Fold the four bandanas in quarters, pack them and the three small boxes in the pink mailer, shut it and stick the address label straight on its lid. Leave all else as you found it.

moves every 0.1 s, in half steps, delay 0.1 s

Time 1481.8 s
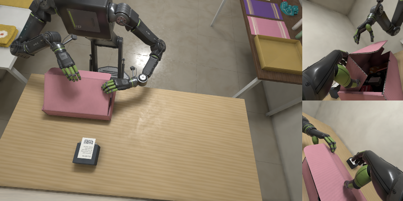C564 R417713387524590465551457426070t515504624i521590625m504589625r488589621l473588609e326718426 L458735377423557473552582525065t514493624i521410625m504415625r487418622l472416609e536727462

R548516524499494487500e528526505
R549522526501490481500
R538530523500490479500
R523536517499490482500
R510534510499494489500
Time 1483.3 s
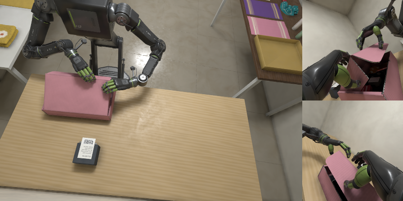C564 R432725394543584467548448430070t516505624i521590625m504589625r488589621l473588609e331731436 L458736377423557473552582525067t514495624i521412625m504413625r487412622l474414610e536727462

R498514501 Lt502497500l499496499
R497514499
R497510499t498499500 Lt502496500
hold
R498502501 Lt502496500
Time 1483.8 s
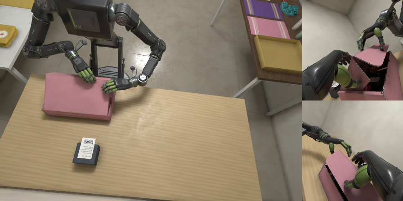C564 R432727394543584467548448430070t516504624i521590625m504589625r488589621l473588609e330732438 L458736377423557473552582525067t515495624i521412625m504413625r487412622l473410609e536727462

Rt498500500
Lt501497500i500501500m500501500r500501500
L507494501t500499500i500505500m500505500r500504500l500504500
L523486501t500501500
L532476496501502497500i500505500m500505500r500504500l499504500e509488500
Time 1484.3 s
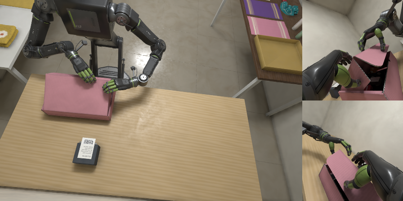C564 R432728394543584467548448429070t515504624i521590625m504589625r488589621l473588609e330732438 L460735377423557473552582525063t515494624i521415625m504416625r487414622l473413609e536727462

L525468488501504490500i500505500m500505500r500505500l499504500e514480483
L514462467502508483500i500505500m500505500r500505500l500505500
L502460446504510479500i500505500m500505500r500505500l500505500
L497462433503510477500i500505500m500505500r500505500l500505500
L495470429503510476500i500505500m500505500r500506500l500505500
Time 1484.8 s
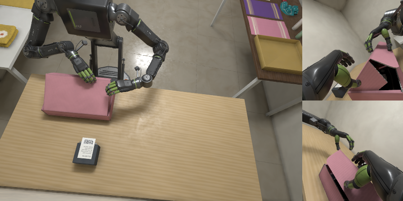C564 R432728394543584467548448430071t515504624i521590625m504589625r488589621l473588609e330732438 L465725366430569480565573522056t515495624i521423625m505424625r487422622l473421609e538718448

Rt498501500 L491480434503510476500i500505500m499505500r500506500l500505500
L483492445502510478500i500505500m499505500r500506499l500505500
L472500449501510477500i500505500m500505500r500506499l500505500
L463508450503510476500i500505500m500505500r500506500l500505500
L451512449503510476500i500505500m500505500l500505500
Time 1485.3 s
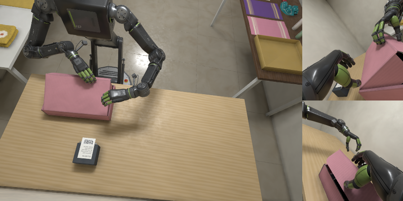C564 R432728394543584467548448429071t515504624i521590625m504589625r488589621l473588609e330733438 L460725350445583488581556517048t515495624i521431625m504432625r487432621l473429609e529713425

Rt498502500 L442518450503510476500i500505500m500505500r500505500l500505500
L438522454501508477500i500505500m500505500r500505500l500505500e439474431
L436526458501508477500i500505500m500505500r500505500l500505500
L436528463501510477500i500505500m500505500r500505500l500505500
L434532468501510477500i500505500m500505500r500505500l500505500
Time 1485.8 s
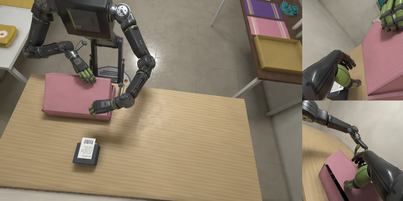C564 R432728394543584467548448429070t515504624i521590625m504589625r488589621l473588609e330732438 L446732338462592495592538511041t515495624i521438625m504439625r487438622l473436609e514708410

L438534475501510477500i500505500m500505500r500505500l500505500
L444534481501510477500i500506500m500505500r500505500l500505500
L454536491501508481500i500506500m500505500r500506500l500505500
L462540501502504487500i500506500m500505500r500505500l500505500
L467548507501502493500t500484499i500505498m500502499l500504500
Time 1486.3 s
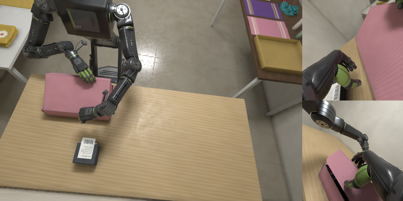C564 R432728394543584467548448429070t515505624i521590625m504589625r488589621l473588609e330732438 L430744333482598500598518503032t515495624i521447626m504448625r487448622l473445609e491703398

L472554511t500488500i500503499m500502500
L480550513t500487500
L485538515t500490500
L492520511t500490500
L497508506t500490500
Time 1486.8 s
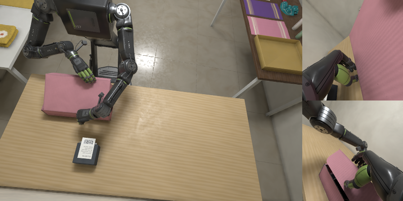C564 R432728394543584467548448429070t515505624i521590625m504589625r488589621l473588609e330732438 L425756335483598500598517502011t515476624i521450625m504450625r487449622l473447609e488708400

Lt500491500
Rt498500499 Lt500492500
Lt500493500
R498502501497498499500t498500500 Lt500494500
R497504502494498497500 Lt500494500
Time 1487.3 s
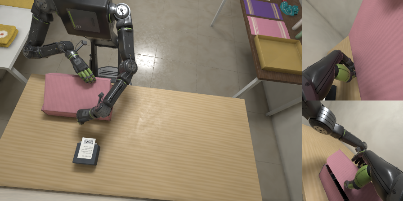C564 R432728394544584467548447430070t515504624i521590625m504589625r488589621l473588609e330732438 L425757335483598500598517502000t515465624i521450625m504450625r487449622l473447609e488709400

R496508500493500495500 Lt499494500
R495510498493500495500 Lt500494500
R494512497493500495500 Lt501489496i500506498m500503498
R494512497493500495500 Lt502480491i499511495m501505497
R496510497493498495500 Lt501490496i499507498m500502499
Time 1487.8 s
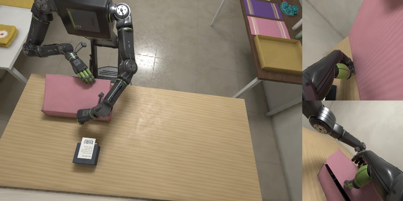C564 R431730393547580462546441433070t516505624i521590625m504589625r488589621l473588609e328734443 L425757335483598500598517503000t515458624i521449626m504451625r487449622l473447609e488709400

R496510497491498496500t497499500 Lt500498499i500503499m500500501
R498512497492500498500 Lt501499499
R498512497496500497500t496499500
R500510496496498497500 Lt501497499i500501500
R499510494496500497500
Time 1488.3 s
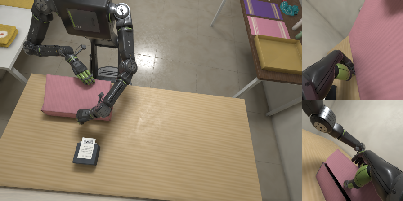C564 R430733392550576459544436437071t516503625i521590625m504589625r488589621l473588609e325736449 L425757335483598500598517503000t514460624i521451625m504451625r487449622l473447609e487709400

R498510492496500497500
R498510492t495501499
R499508494497500499500 Lm500500499
R499506494
hold
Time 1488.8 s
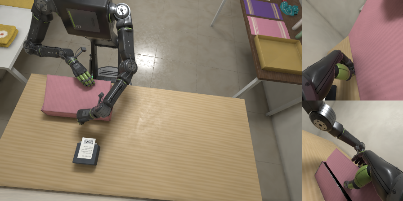C564 R430735390551575458543435438071t516503624i521590625m504589625r488589621l473588609e325737450 L425756335483598500598517503000t514460624i521450625m504451625r487449622l473447609e487708400

Rt495502500
R499500498
hold
hold
Rt494502500
R501500497
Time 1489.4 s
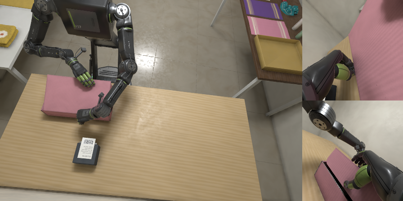C564 R430735390551575457543435437071t516504624i521590625m504589625r488589621l473588609e325737450 L425756335483598500598517503000t514460624i521450625m504451625r487449622l473447609e487708400

R500502496
R499504494
R499508494
R501508493501500502500
R502510495t495502500
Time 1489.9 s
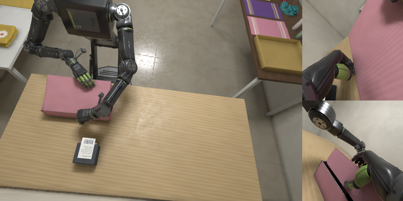C564 R430737389551575458543435437070t515504624i521590625m504589625r488589621l473588609e326737450 L425756335483598500598517503000t514460624i521450625m504451625r487449622l473447609e487708400

R500510496502500503500
R501510497502500503500
R501508497505500504500
R502510499506500506500
R502508499505500504500
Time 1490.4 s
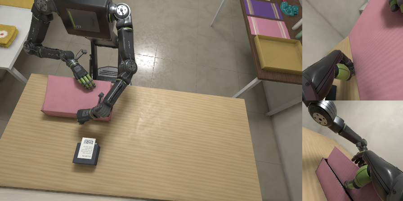C564 R430739389549578461545439435070t515504624i521590625m504589625r488589621l473588609e326736449 L425756335483598500598517503000t514460624i521450625m504451625r487449622l473447609e487708400

R500506500505500504500i500499501
R500504500t496503500
R500502500501500502500i500498501
Rt497502500i500499500r500498500l499501500
Rt500506500i500497500m500498500r500496500l499499500
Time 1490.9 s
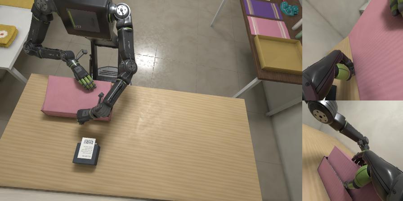C564 R431741389547580463546442433072t515503624i521591626m504590625r488589621l473588609e327736447 L425756335483598500598517503000t514460624i521450625m504451625r487449622l473447609e487708400

Rt500508500i500496500
hold
Rt498507500
R501500502502500503500t499502500i500499500m500499500
R500500504505500504500t500499500i500501500m500501500r500501500l500501500e497490483
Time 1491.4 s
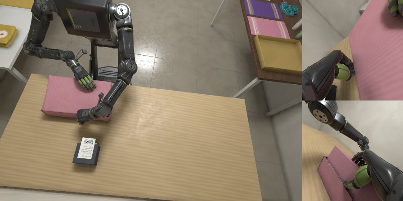C564 R431741389547580463546442433072t517504624i521591625m504590625r488586621l472587609e326736447 L425756335483598500598517503000t514460624i521450625m504451625r487449622l473447609e487708400

R501500506507500505500t499497500i500503500m500503500r500504500l500502500
R500500509511500508500t499495500i500504500m500505500r500506500l500504499 Li500501499
R500500512511500508500t499488499i500509500m500515500r500514500l500512495
R500500512511498508500t499489499i500508500m500515500l501510496
R500500512511498508500i500505500m500512500r500509500
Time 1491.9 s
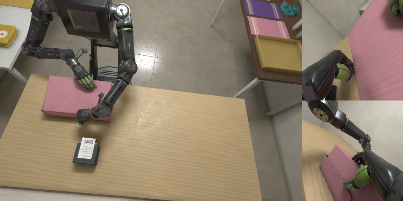C564 R430741391542586470549451428092t516494624i521601625m504601625r488597622l472596607e326733442 L425757335483598500598517502000t514460624i521451625m504451625r487449622l473447609e488709400

R498500513508500507500t499498500i500504498m500502500r500506500l500505497 Li500499500
R497504511507500505500m500497500 Lt500497498
R499506510507500505500
R499508510508500507500m500496501
R500510509507500505500i500499500l500501500
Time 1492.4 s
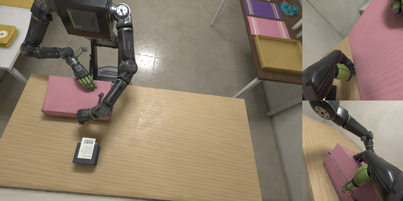C564 R429742393537590476552459425096t515490624i521607624m504607624r488605622l472603603e327732440 L425757335483598500598517502000t514461623i521452625m504451624r487449622l473447609e488709400

R500510509505500504500m501496501 Lt501496499
R500512509504500503500i501500500m501495501
R499512507504500503500i501500500
R500512504504500503500
R501512506504500503500
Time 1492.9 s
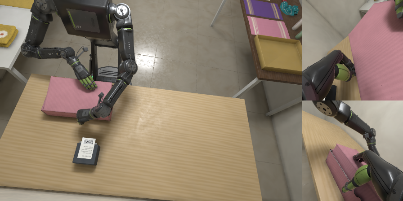C564 R429745394535591479552463423096t515490624i521605625m504606625r488605622l472603603e327732440 L425757335483598500598517502000t514461624i521452625m504451624r487449622l473447609e488709400

R501512506504500503500m500495500
R501512506504500503500
R500512504
R500512504504498503500
R498512505m500496501
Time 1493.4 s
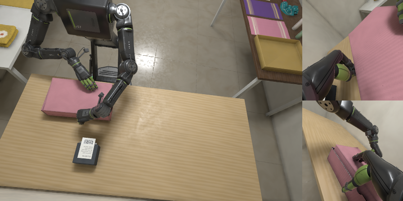C564 R429748395533592482553466423096t515490624i521603625m504604625r488605622l472603603e328733441 L425757335483598500598517502000t514461624i521452625m504451624r487449622l473447609e488709400

R500510504504500503500i500502499
R500512504 Lt501497499
R500512504i500502499
R500510504503500501500
R500508504
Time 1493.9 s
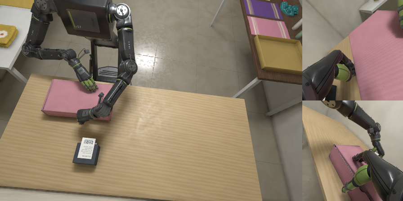C564 R429751396532593484554468422096t515490624i521600626m504604625r488605622l472603603e328733442 L425757335483598500598517502000t514461624i521452625m504451624r487449622l473447609e488709400

Rm500496501
R501502502501500502500
R501500502
hold
Li501498500
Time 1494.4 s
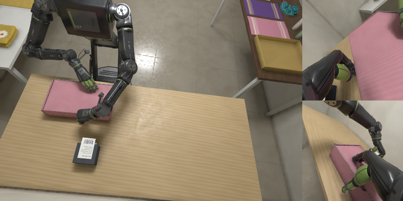C564 R429752396532593484554468422096t515490624i521600626m504604625r488605622l472603603e328734442 L425757335483598500598517502000t514461624i522452625m504451624r487449622l473447609e488709400

hold
R501502502
hold
R501504502m500497501 Li500498500
hold
R499504503
hold
R500504500
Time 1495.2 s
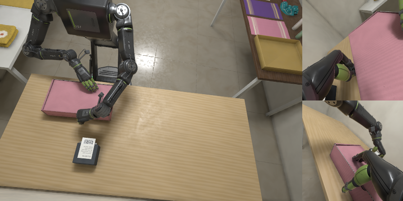C564 R429752396532593484554468422096t515490624i521600626m504605625r488605622l472603603e328734442 L425756336483598500598517502000t514461624i521452625m504451624r487449622l473447609e488709400

R500506500
R501498502500500500500
R501498502503500501500
R501498502503500501500
Rm500498500
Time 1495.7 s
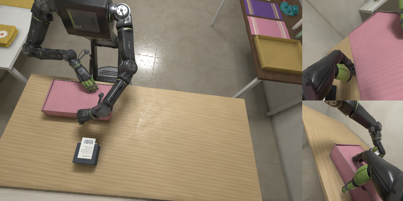C564 R429752396532593484554468422096t515490624i521600626m504604626r488605622l472603603e328734442 L425757335483598500598517502000t514461624i521452625m504451624r487449622l473447609e488709400

hold
hold
R500490500503500501500t500504501i500500499m500494500r500495500l500497502 L502488495496504497500
R500480500t500514501i500493499m500488500r500488500l500491504 L504478486492510493500t500501500i501494501m500496501r500496500l499496500
R498470501m500488500r500488500l500491504 L504470479489518488500t500509500i502485502m500488501r500493500l497489501
R497468502t500510500i500494499m500488500r500488500l500493503 L506468478485522485500t500515500i501479501m500486500r500483500l500485500
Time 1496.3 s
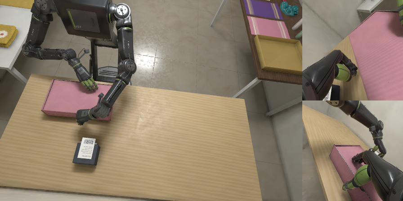C564 R429750396532594485554469422081t515499625i521594627m504595625r488596622l472597606e328733441 L426754333486599497599514497000t514462624i522451625m504449625r487447622l472445609e486706399

R493470499499496503500t500509499i500492499m500488500r500488500l500489503 L506474483485522485500t501514500i500482500m500485500
R491472500499492503500t500511500i500489500m500488500r500488500l500482502 L507484487484522484500i499489499m500490500r500489500l501493499
R487476498500492504500t500511500i500489500m500488500r500488500 L506488490483520486500l500495500
R485476494500490504500t500511500i500488500m500495500r500490500l500495500 L510488492483522486500t500500501i499499499l500497500
R483476494500490504500t500508500i500494500m500495500r500495500l500497500 L508490493485522485500
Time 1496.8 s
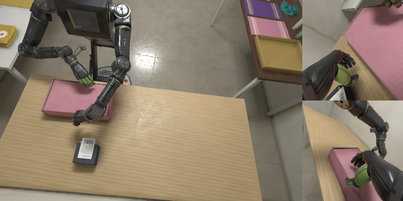C564 R426742396530595487560471426046t515516625i521579626m504576625r488576622l472577609e325727436 L428749327498598483596497473032t515477624i522430626m504431625r487430622l472429609e478696395

R478476494500490504500t500502500i500494500m500496500r500497500 L506490494484522484500
R476478493500490504500i500499500m500499500 L507492496484522484500i500501500
R475478491500490504500t500506499i500495499m500498499 L508492498485522485500
R472480490500490504500t500503500i500498500m500499500 L508492498485520485500
R469484490500488504500t500506499i500496500m500497500 L510494497483520486500
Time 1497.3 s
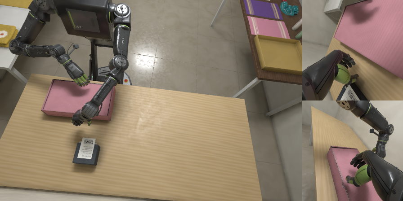C564 R420737394527596489567473431036t515521624i521572625m504573625r488573622l472575609e320720434 L430747325507595469588480457031t515476625i521431625m504431625r487430622l472428609e475693394

R468484488499488503500t500499500i500501500m500499500 L510496497483522486500
R467486486500490504500i500501500 L508496498485522485500
R467488486500490504500m500501500 L508496498485522485500
R467490486500490504500 L508498498485522485500
R467492486500490504500 L510498497485522485500
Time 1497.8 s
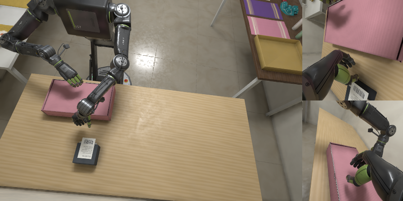C564 R409734389524597492576477439035t515522624i521572625m504572625r488573622l472575609e310710435 L432746322512587452572459443030t515476625i521431625m504431625r487430622l472428609e477693394

R470494487500490504500 L509498495485522485500
R467496486500488504500 L508500493483522486500
R466496484500488504500e484472504 L508502493483522486500
R464498481501488506500 L510502492485522485500
R466498480501488506500 L510504492485522485500
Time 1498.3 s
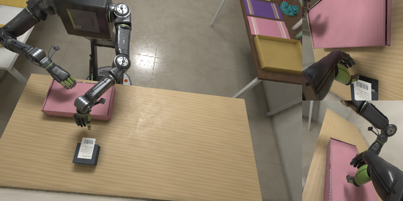C564 R401733385521598494582480447035t515522624i521572625m504572625r488573622l472575609e306704437 L434747320511578438554443438030t515476625i521431625m504431625r487430622l472428609e479693394

R462496477501486506500 L510504492485522485500
R461496476498486505500 L510506492485520485500e508498502
R460498474498488505500 L508508493483520486500e509498500
R458498473501488506500 L510508492483522486500
R458496470501488506500 L509510491485522485500
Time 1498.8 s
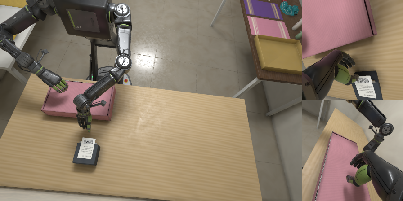C564 R388733377515599497590485459035t515522624i521572625m504572625r488573622l472575609e304699437 L436749316507565424530426439030t515476625i521431625m504431625r487430622l472428609e482693394

R457498469501488506500 L509512491485522485500
R455498468499488507500 L509512491485522485500
R455498468499486507500 L510512490485522485500
R455496468500486504500 L509512491483522486500
R455496468500488504500 L509512491484520488500
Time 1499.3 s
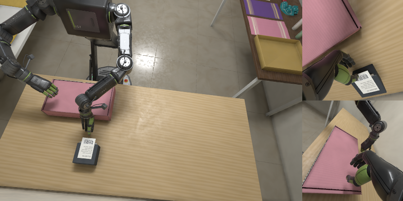C564 R377733369511599498595489469035t515522624i521572625m504572625r488573622l472575609e305698435 L438752312499554416509416446030t515476625i521431625m504431625r487430622l472428609e484695395

R462496473500492504500 L510510492489516488500
R477498483500494504500 L505506497493512492500
R489498492 L503502501496506497500
L503500501497502499500
hold
